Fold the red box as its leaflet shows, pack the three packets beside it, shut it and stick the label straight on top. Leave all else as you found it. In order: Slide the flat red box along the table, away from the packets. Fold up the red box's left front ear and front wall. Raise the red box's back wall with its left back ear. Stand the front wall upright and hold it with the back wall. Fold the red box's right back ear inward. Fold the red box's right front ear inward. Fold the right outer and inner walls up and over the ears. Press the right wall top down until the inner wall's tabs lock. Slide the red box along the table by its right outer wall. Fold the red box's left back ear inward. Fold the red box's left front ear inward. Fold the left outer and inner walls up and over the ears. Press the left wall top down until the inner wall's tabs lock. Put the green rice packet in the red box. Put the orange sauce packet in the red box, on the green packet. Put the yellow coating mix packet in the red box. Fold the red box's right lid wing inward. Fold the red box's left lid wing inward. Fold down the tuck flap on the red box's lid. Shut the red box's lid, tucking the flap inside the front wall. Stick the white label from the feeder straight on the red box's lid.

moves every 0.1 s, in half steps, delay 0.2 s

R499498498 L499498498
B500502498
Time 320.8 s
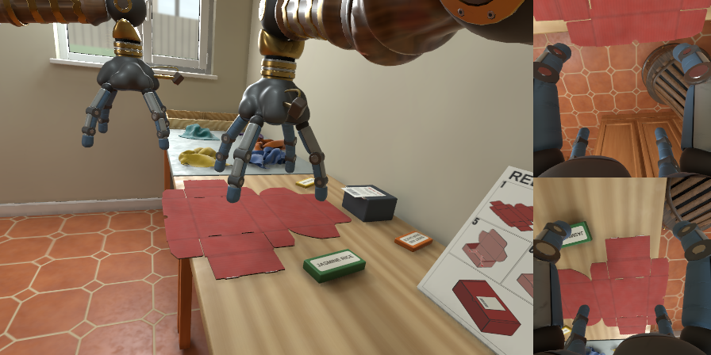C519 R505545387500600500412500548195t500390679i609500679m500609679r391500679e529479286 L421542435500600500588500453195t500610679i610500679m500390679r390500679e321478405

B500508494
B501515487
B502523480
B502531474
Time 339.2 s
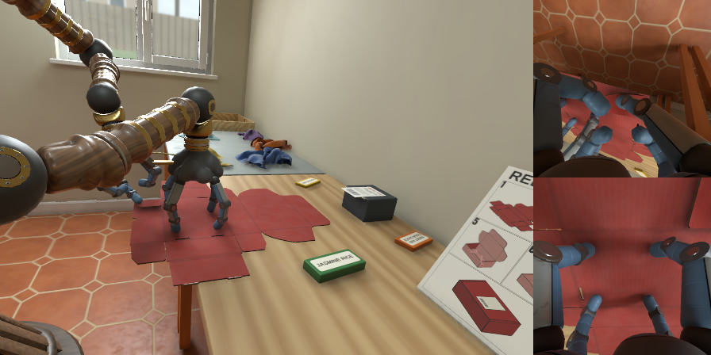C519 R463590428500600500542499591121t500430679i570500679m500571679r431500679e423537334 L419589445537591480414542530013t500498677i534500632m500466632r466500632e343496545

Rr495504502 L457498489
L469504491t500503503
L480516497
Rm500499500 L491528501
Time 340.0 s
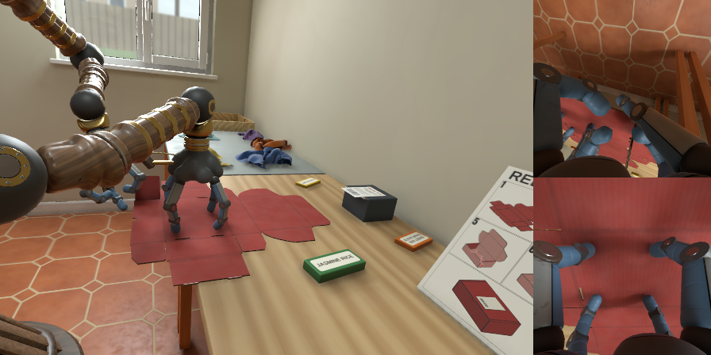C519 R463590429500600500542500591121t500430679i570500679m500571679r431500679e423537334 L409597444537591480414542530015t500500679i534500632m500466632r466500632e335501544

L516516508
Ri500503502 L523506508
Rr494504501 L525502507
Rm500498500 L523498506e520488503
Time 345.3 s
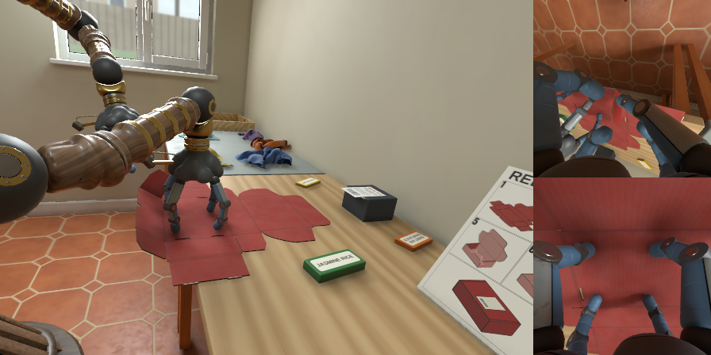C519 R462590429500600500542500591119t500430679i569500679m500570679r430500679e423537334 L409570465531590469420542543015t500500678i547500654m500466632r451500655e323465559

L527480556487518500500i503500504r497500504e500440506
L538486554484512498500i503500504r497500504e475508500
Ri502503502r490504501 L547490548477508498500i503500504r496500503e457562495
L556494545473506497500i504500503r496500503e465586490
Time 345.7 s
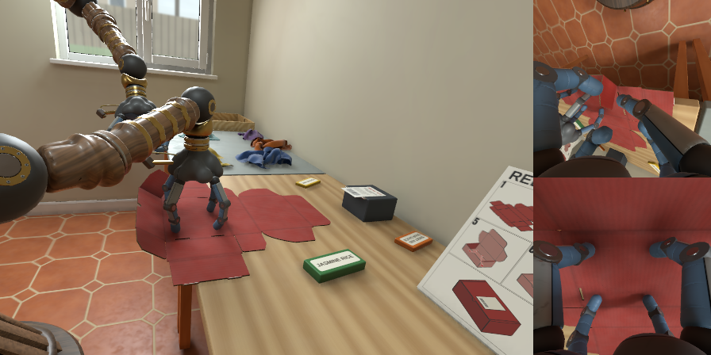C519 R463590428500600500542500591119t500430679i570500679m500570679r431500679e423537334 L415565480524586455428546551015t500500678i552500660m500466632r447500660e322453561

L568496541470502494500i504500503r496500503e483596483
R499528497501500496500m501500500 L573498539468500493500i504500503r496500503e499598478
R499526497503500492500 L571500538468500493500i503500503r496500503e513594475
R499524497502498488500i503503502 L567506532470500494500i503500503r496500503
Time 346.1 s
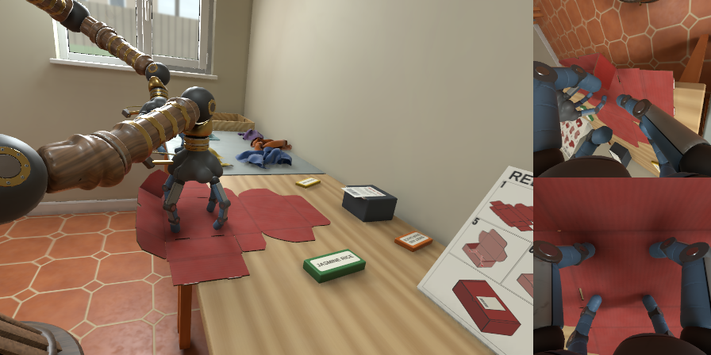C519 R462590429500600500542500591119t500430679i569500679m499569679r430500679e422537333 L427563489525575439430558543015t500500678i555500663m500466632r443500664e318473557

R497522497503498486500 L561516526474498495500i503500503r496500503
R497522497503500484500i504503502r494502501 L552528516478498496500i504500503r496500503
R497522497503500484500i504502502r496501501 L543534509480496497500i504500503r496500503
R499520497503500484500 L535536504484496497500i504500503r496500503e536552470
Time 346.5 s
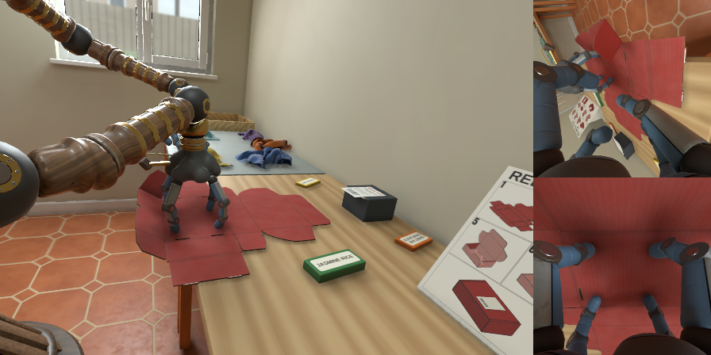C519 R462589428505600503542495591119t500430679i569501679m500569679r426502679e419539331 L441565496527559424433568529015t500500678i560500667m500466632r438500667e325491551

R499520497503500484500i505502502r497500500 L527536501488498498500i504500503r496500503e533540473
R499520497504500482500r498500500 L522530499490498499500i504500503r496500502e529532478
R499520497504500482500i505501502r499500500 L518524498492498499500i504500502r496500502
R499520497503502484500 L516520497494498498500i505500502r496500502
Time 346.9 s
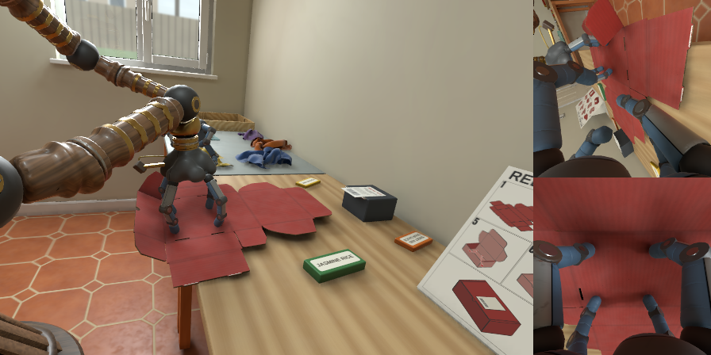C519 R461589428514599506541489591119t500430679i569501679m500569679r426502679e416541329 L449573496529547417434573518015t500500678i565500671m500466632r432500671e332501545

R499518497503502486500r500499500 L513518492496498499500i505500502r496500502
R501520498502500488500i506501502r501499500 L512514485496498501500i505500502r496500502
Rt500499500r502498500 L511508481i504500502r496500502
R503520499 L511506476i504500502r496500502
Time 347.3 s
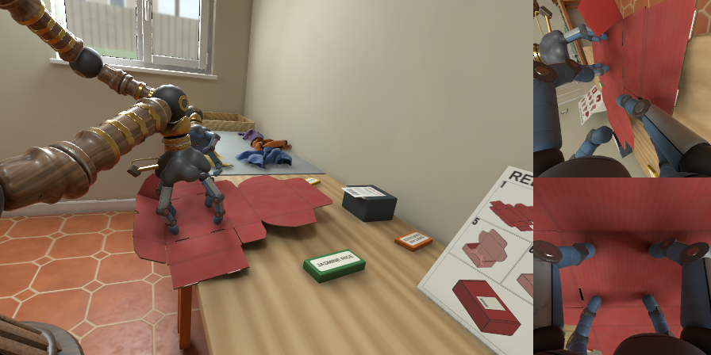C519 R461588428520598508540484590119t500430679i569501679m500569679r426502679e412543327 L452577496530544415434574514015t500500678i570500673m500466632r428500673e336505541

Rr503498501 L509504475i504500502r495500502
Ri507501502r504498501 L504502482i504500502r495500502
Rr505497500 Li505500502r495500501
Rr506497500 Li505500501r495500501
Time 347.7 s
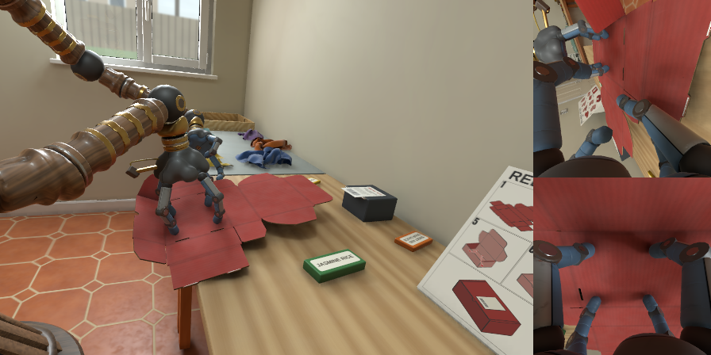C519 R461588428521597509540484590119t500430679i569500679m500569679r426501679e412543327 L454578491531543415434574514015t500500679i576500676m500466632r423500676e337507540

Ri507500502 L500500500i505500501r495500501
Rr506497500 L501500496i505500501r495500501e508496501
Rr506498501 L508500477i505500501r496500501e509498499
Ri507500502r506498501 L515500457i505500501r495500501e511504493
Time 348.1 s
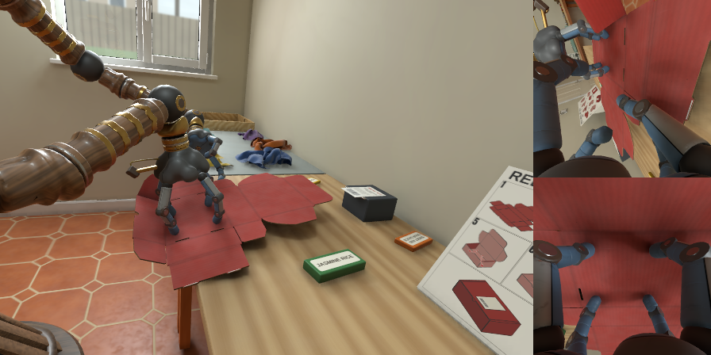C519 R461588428521597509540484590120t500430679i569500679m500569679r428500679e412543327 L454578491531543415434574514015t500500679i581500677m500466632r417500677e337506540

Rt500500501r506498501 L517500447i505500501r495500501e513506492
Rr507498500 L518498449i505500501r495500501e515504493
Ri507500502 L518498449i505500501r495500501e516506491
L517500451i505500501r496500500e516506491
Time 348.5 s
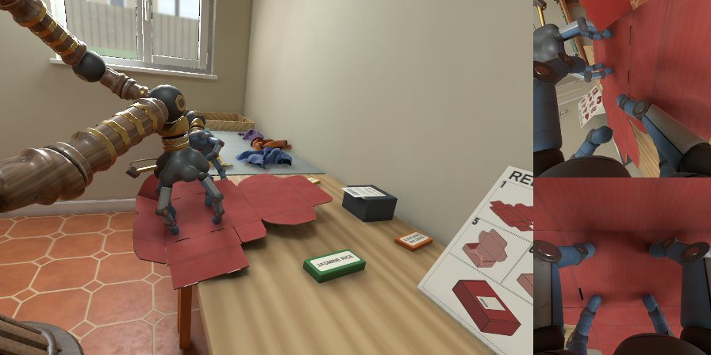C519 R461588428521597509540484590120t500430679i570500679m500569679r429500679e412543327 L457578482531543415434574514015t500500679i588500679m500466632r410500678e340507539

L518498449501500498500i505500500r496500500e516506491
L518498449i505500500r496499500e518506491
L518500449i506500500e519506490
R503522499499500497500i508500502r505500501 L515500450r499498501e520504490
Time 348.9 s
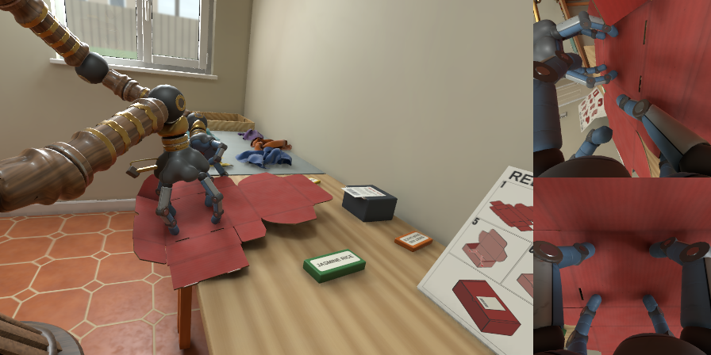C519 R461588428521597508540484590120t500430679i570500679m500569679r431499679e412543327 L461578471531543415434574514015t500500678i594500679m500466632r405501679e344508537

R504524499495500509500 L507500468503506497500i505500500r502498501e520500492
R508528501491500520500t500500499r504500500 L495498490506512496500i505500500r505499502
R509534503489500524500 L492498499504514495500i505500500r508500501
R505536504489500524500 L489496500504516495500i505500499r510499501
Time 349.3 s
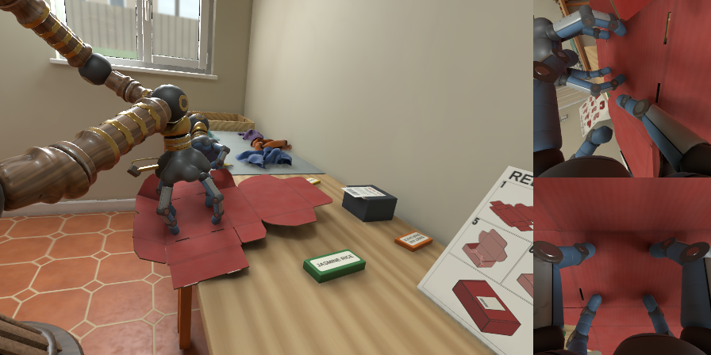C519 R462589428515599506541489590119t500430679i570501679m500569679r432500679e417540330 L464578463529544415435575517015t500500678i600500679m500466632r402500679e347508536

R500534500493500514500i506500502r502501501 L482488502509526493500i505500499r510496502
R496532499496500505500i505501502m499502501r501502502 L475480506514534490500i506500499r513493502
Rm498502501 L469482508515536486500r515490503e531464513
Ri504502502m497503501r500503502 L469488508515538482500i504500499r516489502e528468510
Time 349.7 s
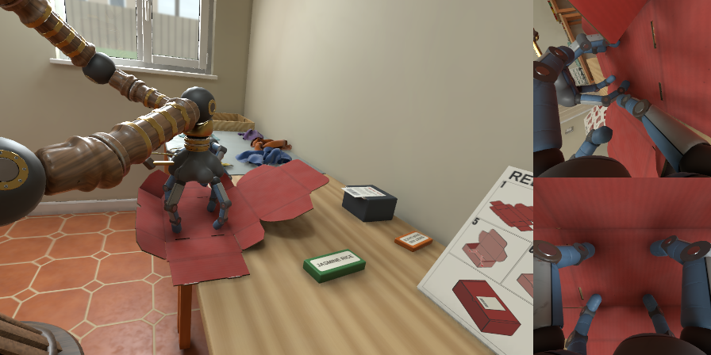C519 R463590429500600501542499591118t500430678i572499679m502568678r433498677e422537334 L459577465515548414443576533015t500500678i608500678m500466632r402503678e352505537

Ri503502502r499503503 L471494509512536479500i503500499r515489502e521476507
L474498508511532476500
Rr498503503 L478504507511528476500
Ri502502502 L481510506509522475500i501500500
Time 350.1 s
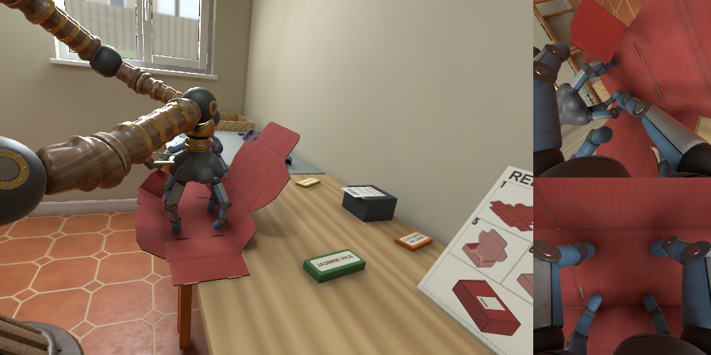C519 R463590428500600501542499591119t500430678i572499679m501569679r433498678e422537334 L453577468503554416461578549015t500500678i612500678m500466632r404499679e355500539

Rm498503500r497504502 L486520504508516471500i499502501r513496501
Ri502502502 L490530503509514467500i493506504r512499501
Ri502502502r496504502 L495538502511512462500i489510506r510503501e469522498
Ri502502502 L497542503512510460500r508507501e463524497
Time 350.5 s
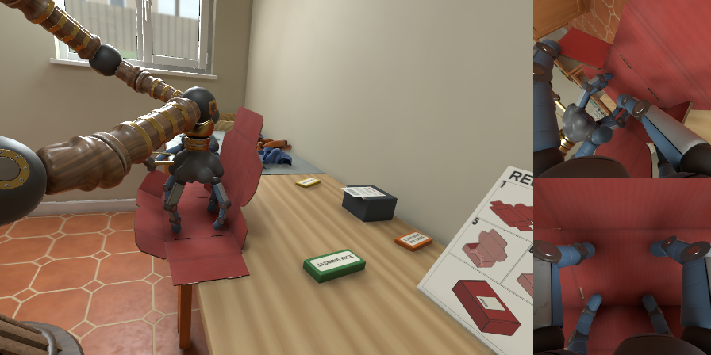C519 R463590428500600501542499591121t500430678i571500679m499570679r432499679e422537334 L449581470501560420486579559015t500500678i628495670m500466632r407495679e352502539

Ri502502502m500501500r496504502 L500532500508506471500r507511501e469522498
Ri502502502r496504502 L503520497e482514498
Rm501500500
Rm502500500r495504502
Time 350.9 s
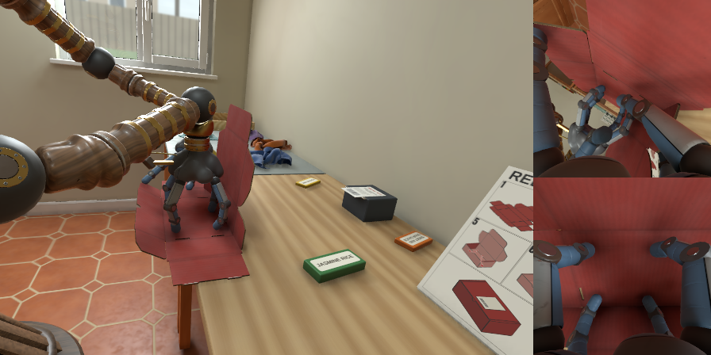C519 R463590428500600500542500591121t500430678i570500679m498571679r432500679e422537334 L449586471506563422502578563015t500500678i636500665m500466632r405502678e348504539

hold
Ri501501502m502499501 L504504501
R496530499r494504502 L507502509500508494500
R496528499 L511502517500518494500
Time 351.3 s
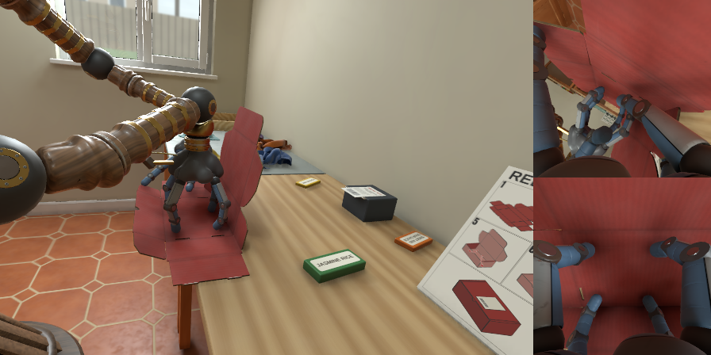C519 R463590428500600500542500591121t500430678i570500679m499571679r432500679e422537334 L449586470507563423502577563015t500500678i637500665m500466632r403504678e348504539

Rm502499500 L512500519502524494500
R498526499m502498500 L507498517501526496500r502492501
R496524499r493505502 L502496518501524498500r502489501
Rr492505502 L502496513501520498500r503489501
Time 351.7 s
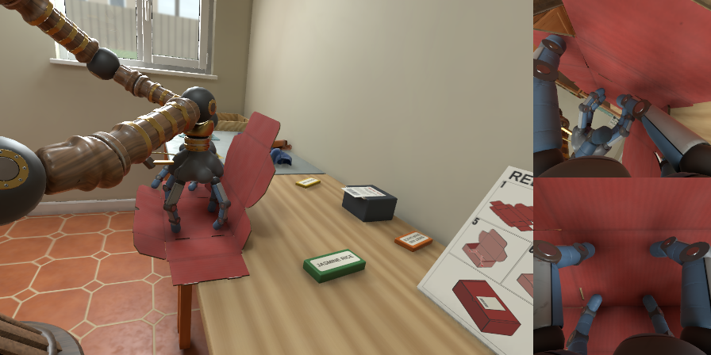C519 R463590428500600501543499590121t500430678i571500679m500571679r432499679e422537334 L451586474497563423512577563015t500500678i614505678m500466632r405508678e357503536

L501494504r505489501
Ri500502501r492505501 Lr508489501
L499496497499502497500r509489501
Rr492506501 Lr510489501
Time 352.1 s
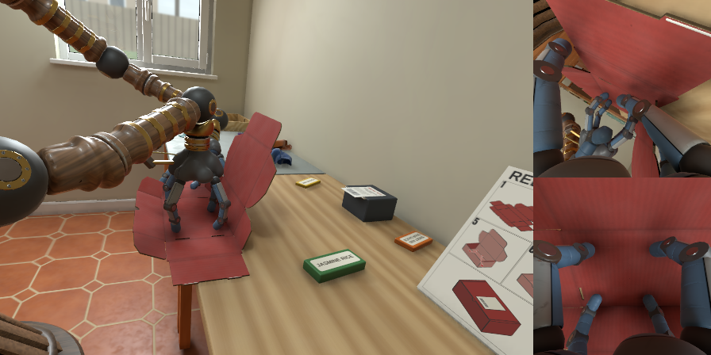C519 R463590429500600500543500590120t500430678i570500679m500570679r431499679e422537334 L451586477489563423518577561015t500500678i612505679m500466632r403503679e362501535

Rr492506501
R501500498500500500500m501499499 L499498497500500500500r509490500
Lr508491500
Ri500501500m499500500 Lr502498500
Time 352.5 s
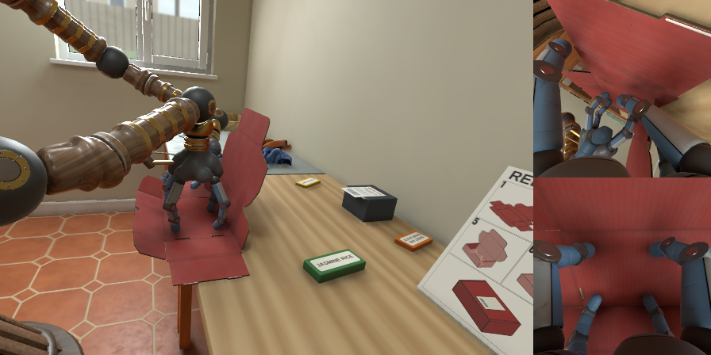C519 R462589429500600500543500590120t500430678i570500680m501569679r427503680e422538334 L451586477489563423517577561015t500500678i612505679m500466632r410495679e362501535

Ri500500499r498501500 L499496497r495505500
Ri499500499r499500500 Lr491510499
R499506497r500499500 L499498497501502498500r488510498
R498516495500498500500r501498500 L498496499499504496500r487510497
